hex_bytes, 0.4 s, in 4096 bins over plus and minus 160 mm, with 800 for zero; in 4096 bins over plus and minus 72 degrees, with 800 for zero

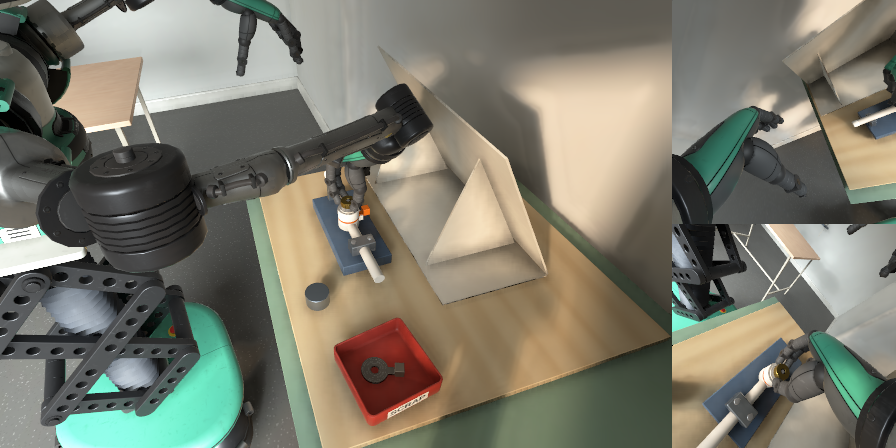R 2 439 545, 0 100 -1, -61 1 79, 21, tips 15 30 124, 24 65 125, 6 67 125, -10 40 66, -21 39 59. L -140 272 767, 0 100 0, -89 0 -46, 96, tips 15 12 123, 21 -106 124, 4 -106 125, -13 -107 122, -28 -104 102. Camera 533, -3 67 74, 100 5 0

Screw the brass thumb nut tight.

81080981380A7FBA15F8A8128E77BE7F87777E47F57767CF8018007C080A7FE7D7802801800800800800000800800800800800800800800800800800800800800800
